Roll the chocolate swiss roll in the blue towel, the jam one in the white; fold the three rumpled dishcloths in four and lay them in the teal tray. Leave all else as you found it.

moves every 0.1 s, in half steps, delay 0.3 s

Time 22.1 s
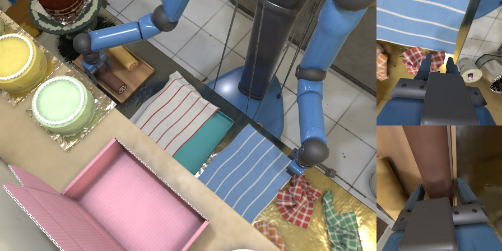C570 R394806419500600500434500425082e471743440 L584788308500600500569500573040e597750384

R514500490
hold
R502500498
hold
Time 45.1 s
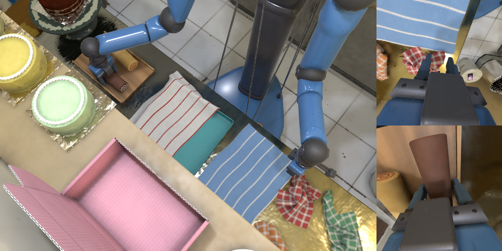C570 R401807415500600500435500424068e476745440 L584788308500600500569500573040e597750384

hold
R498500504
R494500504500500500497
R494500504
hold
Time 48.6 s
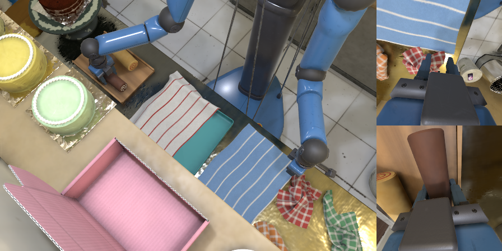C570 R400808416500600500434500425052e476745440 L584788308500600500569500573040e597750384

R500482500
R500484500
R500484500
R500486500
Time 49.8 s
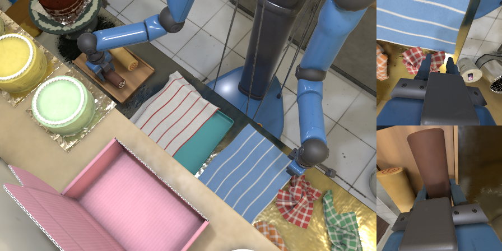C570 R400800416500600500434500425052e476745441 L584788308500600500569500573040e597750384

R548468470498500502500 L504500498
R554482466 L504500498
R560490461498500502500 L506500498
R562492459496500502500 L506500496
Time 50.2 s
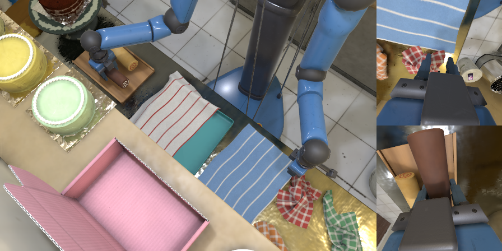C570 R408791411500600500434500425052e480746440 L585788307500600500569500573040e597750383

R564494457
R564494455496502500500 L504500498
R564496455496502502500 L506500498
R562498457 L506500498
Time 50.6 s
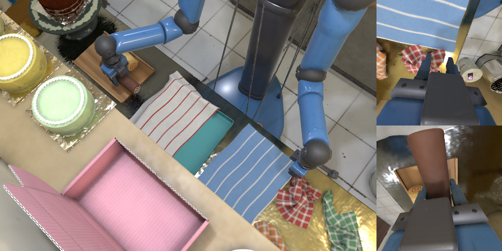C570 R421789402497600498434497425052e489749441 L585788306500600500569500573040e597750383

R560498457498500502500 L504498498
R560498455 L504498496
R560500455498500500500 L504500496
R560500455 L504500498
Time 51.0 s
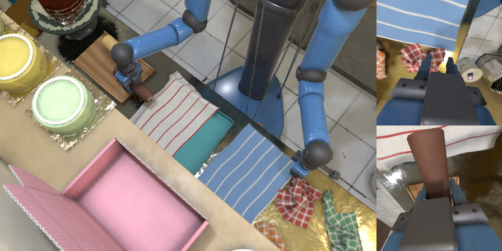C570 R435789393496600496434495425052e497750443 L587788306500600500569500573040e597750383

R560500455498500500500 L506500498
R560500457 L506500498
R560498457498500502500 L504500498
R560498455496500502500 L504500498
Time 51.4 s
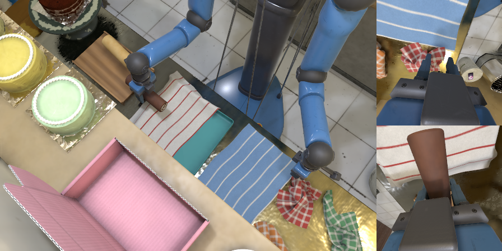C570 R448789383495600495433493426052e501750444 L587788305500600500569500572040e597750382

R558500455 L504500498
R558500455498502500500 L504500498
R560500453498502500500 L504500498
R560502453498500500500 L506500498
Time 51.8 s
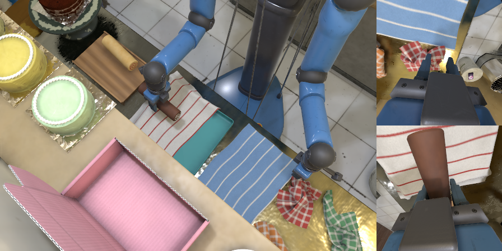C570 R461789373493600494433491426052e503751444 L588788305500600500569500573040e597750382

R558502453 L506500498
R558500453498500500500 L504500498
R558500455496500502500 L504500498
R558500455 L504500498
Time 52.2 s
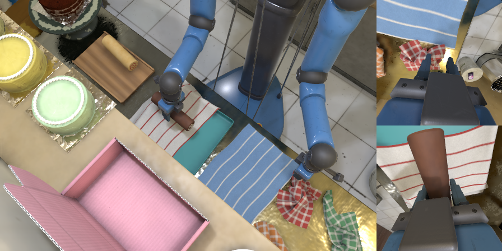C570 R474790363493599493433490426052e504750441 L589789304500600500569500573040e597750381

R558500455 L506500498
R558502453498500500500 L506500498
R558502453 L504500498
R558500453498502500500 L504500498
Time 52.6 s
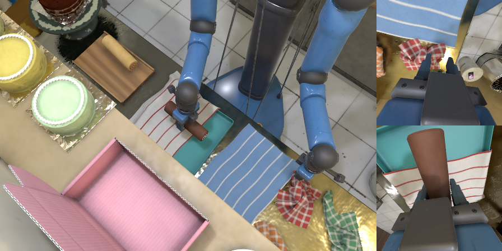C570 R487790352491599491433488427052e505750435 L590789304500600500569500572040e597750381

R556502455498502502500 L504500498
R556502455 L504500498
R556502453498500500500 L504500498
R556502453498500500500 L504498498
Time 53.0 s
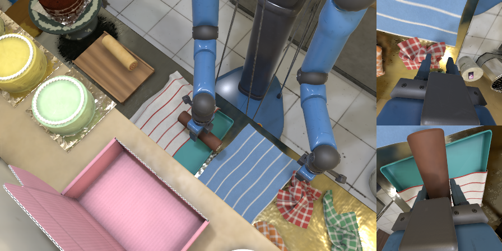C570 R499791342490599490432487428052e507748427 L591789303500600500569500573040e598750380

R554502456498500500500 L504498496
R554504456 L506500496
R554508456498500500500
R554512456 L504500498
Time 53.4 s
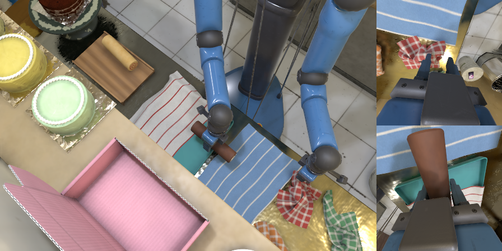C570 R512792332489599490432485428052e510745418 L592789302500600500569500573040e598750380

R554518456 L504500498
R554522456 L506500498
R554524456
R552526456 L504500498
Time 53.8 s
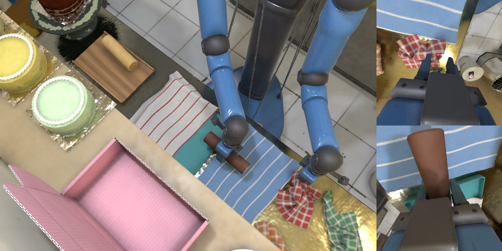C570 R524795322489599489432484428052e515740408 L593789302500600500569500573040e598750379

R548524460 L504500498
R542520464 L504500498
R532516472
R522510480 L502498500
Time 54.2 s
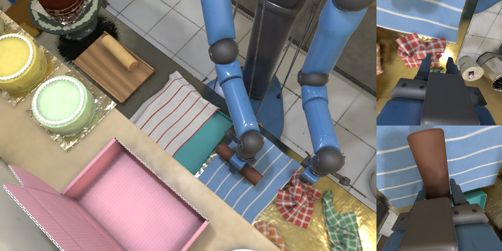C570 R535801312489599489432485428052e521732396 L594789301500600500569500573040e598750379

R512504490
hold
hold
hold
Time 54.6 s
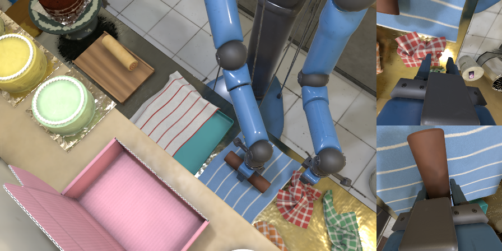C570 R541805306489599489432484428052e526721386 L595789301500600500569500573040e598750378

R500502500
R500508500
R500512500
R500514500
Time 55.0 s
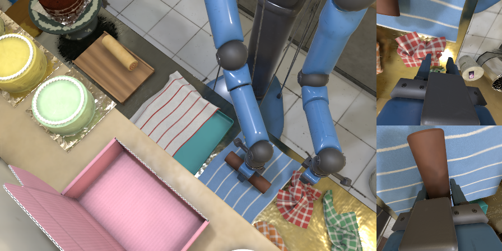C570 R542805306489599489432484428052e527720385 L595789301500600500569500573040e598750378

R500512500
R500510500
R500508500
R502504500
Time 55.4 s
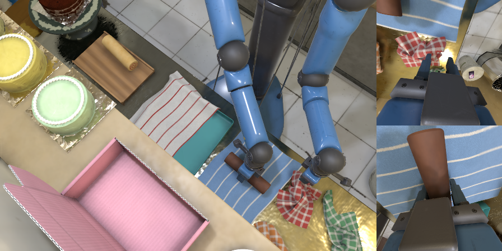C570 R542808306489599489432484428052e527717383 L595789301500600500569500573040e598750378

R502502502
hold
hold
R500500500500500500518
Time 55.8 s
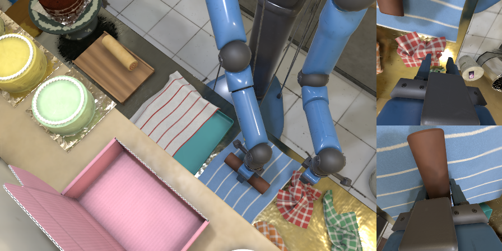C570 R542810306489599489432484428052e528714380 L595789301500600500569500573040e598750378

hold
hold
hold
hold
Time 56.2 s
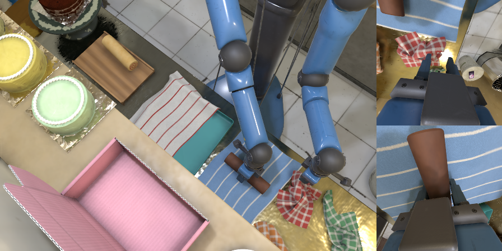C570 R542810306489599489432484428052e528713380 L595789301500600500569500573040e598750378

hold
hold
hold
hold
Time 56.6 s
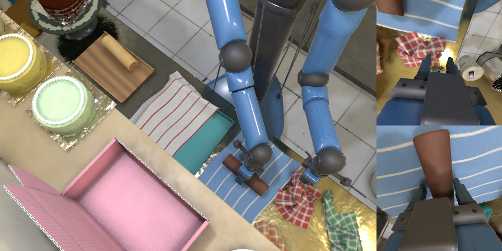C570 R542810306489599489432484428070e528713380 L595789301500600500569500573040e598750378

hold
R500490500
R502480502
R502470506
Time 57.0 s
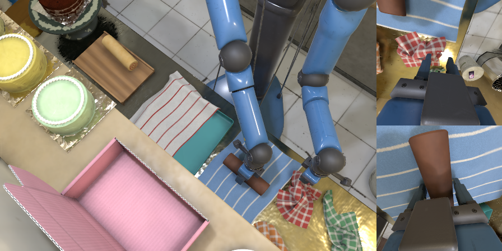C570 R542810306489599489432484428070e528713380 L595789301500600500569500573040e598750378

R502462506
R502460506
R504460506
R502464506
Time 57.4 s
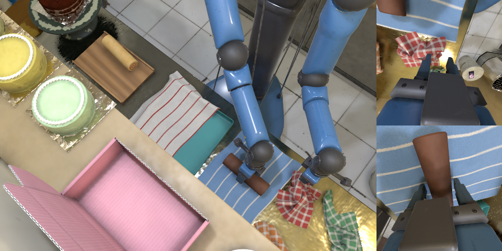C570 R542805307489599489432484428070e527720385 L595789301500600500569500573040e598750378

R502468504
R502476502
R502482502
hold
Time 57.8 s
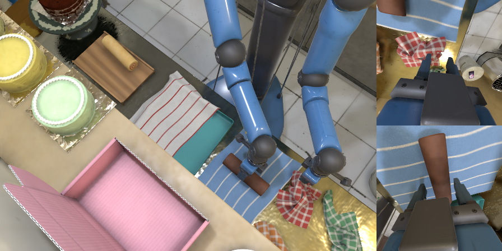C570 R543797308489599489432484428070e526725390 L595789301500600500569500573040e598750378

hold
hold
R500498500
R500498502500500500470 L498500502
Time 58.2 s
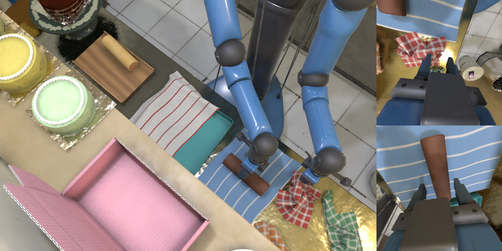C570 R543794308489599489432484428070e526726391 L595789301500600500569500573040e598750378

R500500514502500498500 L492502510
R502500530 L486504520
R504500544504500496500 L480508528
R508500554506500494500 L474512532
R509500556506502494500 L474516532
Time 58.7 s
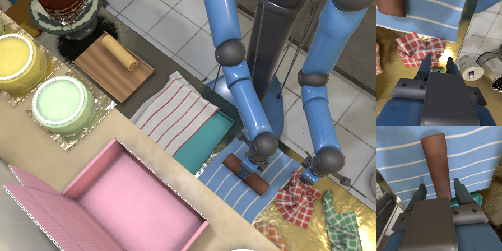C570 R543794309490599489432485428070e526727392 L594789302500600500569500573040e598750379

R511500556506502496500 L476518530
R515502556506500496500 L478520528
R517506556506500496500 L482522526
R517510560506500496500 L484522522
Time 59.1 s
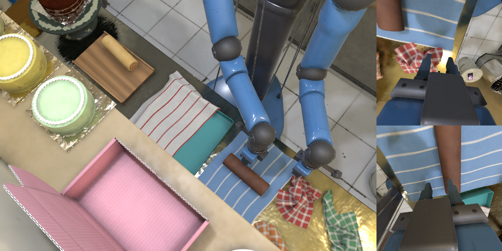C570 R544794320494600492431490428040e524734401 L589792308500600500569500573040e598751386

R519516560504500496500 L486524520
R519522556504500496500 L488524516
R516526550504500496500 L492526514
R514530536504500496500 L494532510
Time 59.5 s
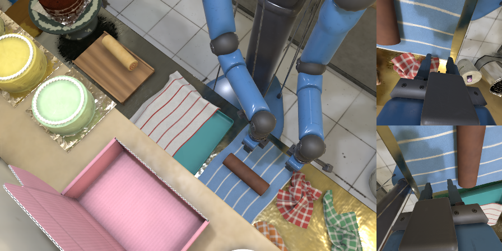C570 R548795333497600497431495428040e522740410 L585797314500600500569500573040e598751392

R508534522504500498500 L494534508
R504540512 L494534508
R504542508 L496532506
R502536504 L498526504
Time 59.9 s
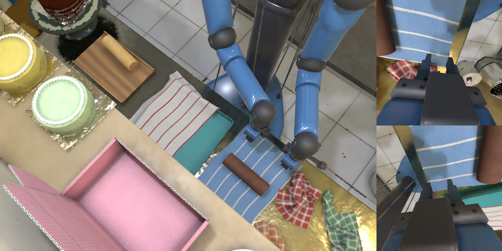C570 R552800343500600499431499428040e521744418 L583803317500600500569500573040e599751395

R500526502 L500518502
R500514500 L500510502
L500502500
hold
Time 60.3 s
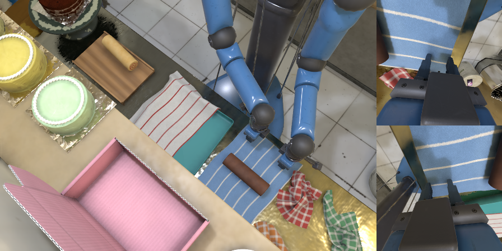C570 R552809345500600500431500428040e521744419 L582810318500600500569500573040e599751396

hold
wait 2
R500502500 L500502500
R500504500 L500504500
R500506500 L500506500
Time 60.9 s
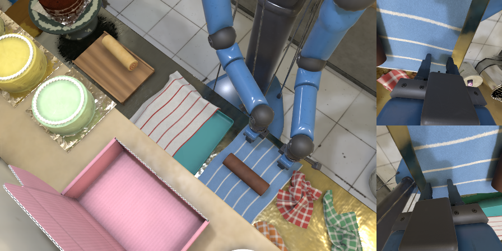C570 R552811345500600500431500428040e521744418 L582811318500600500569500573040e599751396

R500506500 L500506500
R500506500 L500508500
R500508500500500500490 L500508500500500500490
L500506500
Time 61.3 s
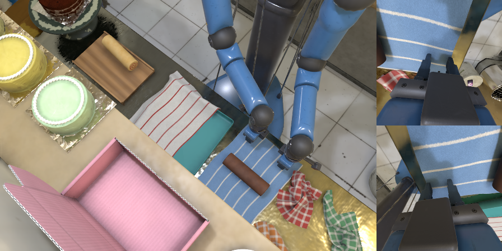C570 R552812345500600500431500428040e521744418 L582812318500600500569500573040e599751396

hold
hold
R498506500
hold
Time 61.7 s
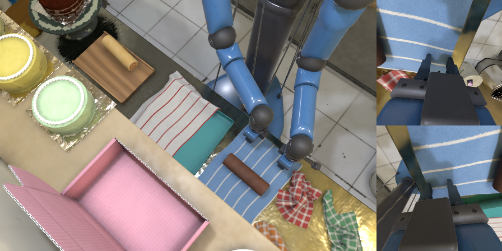C570 R552812345500600500431500428035e521744418 L582812318501600500569500573040e599751396

hold
hold
R500506500500500500490 L500508502500500500490
hold
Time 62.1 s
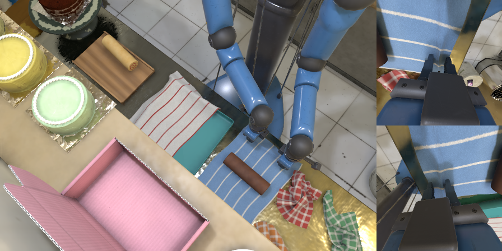C570 R552812345500600500431500428030e521744418 L582812318500600500569500573030e599751396

hold
L502506500
hold
hold
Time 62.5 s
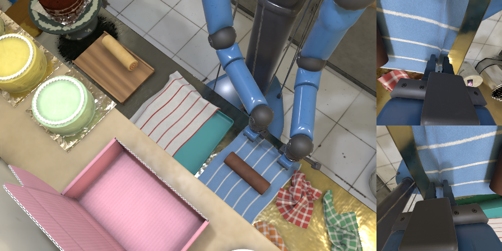C570 R553812345501600500431500427020e521744418 L582812318501600499569500573020e599751396

L500508500
R498508502
L500506500
R498506500
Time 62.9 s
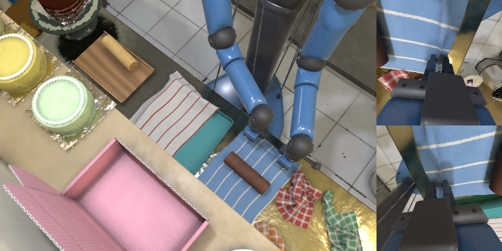C570 R553812345501600500431500428020e521744418 L582812318501600499569500573020e599751396

hold
hold
R498508502 L500508502
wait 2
R498506502 L500506500
hold
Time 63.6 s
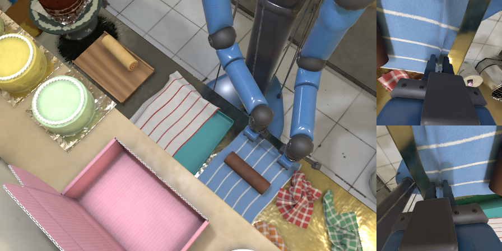C570 R553812345501600500431500428020e521744418 L582812318501600499569500573020e599751396

L500508500
R498508502
hold
L500506500
hold
hold
R498506502 L500508502
hold
hold
R498508500
L500506500
hold
R498506502 L500508500
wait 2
R498508500
L500506502
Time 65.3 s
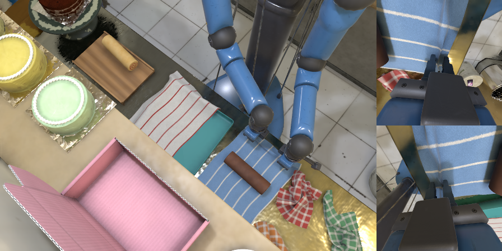C570 R553812345501600500431500428020e521744418 L582812318501600499569500573020e599751396

hold
L500508500
R498506502
hold
hold
R498508500 L500506500
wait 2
L500508500
hold
R498506500
hold
L500506500
R498508500
hold
L500508500
R498506500500500502490 L500508500502500500490
R498506500500500502490 L500508500502500500490
R498508500500500500490 L500508500500500500490
R498508502500500500494
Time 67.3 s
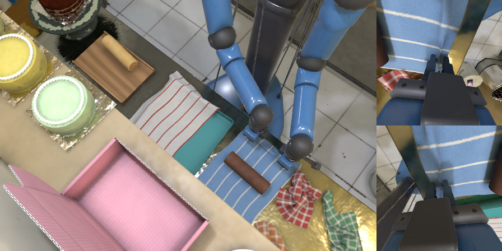C570 R553812345501600500431500427020e521744418 L582812318501600499569500573020e599751396

hold
R498506502502500502509 L500506502
hold
hold
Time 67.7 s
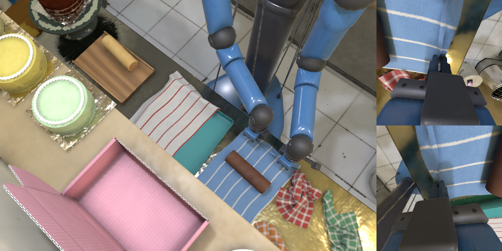C570 R553812345500600499431500427003e521744418 L582812318501600500569500573011e599751396

L500508502
R500508502
R500508502500500500500
R500506502
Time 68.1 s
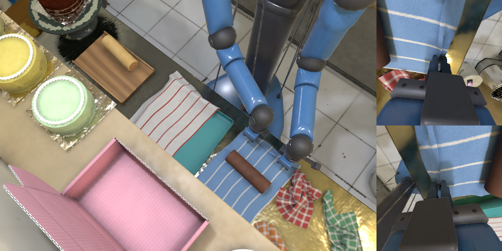C570 R552812345500600500431500427012e521744418 L582812318501600500569500573011e599751396

hold
hold
hold
R498508502 L500506502
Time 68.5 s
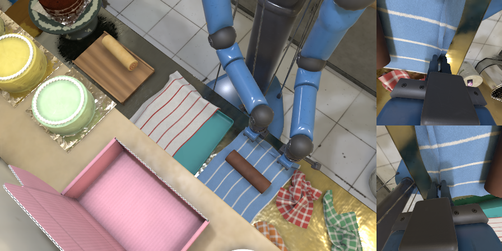C570 R552812345500600500431500427012e521744418 L582812318501600500569500573011e599751396

hold
hold
R500506502 L500508500
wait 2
R498508500
L502506502
R500508502500500500497
L500508500
R498506502502500500494
R498506500502500500505
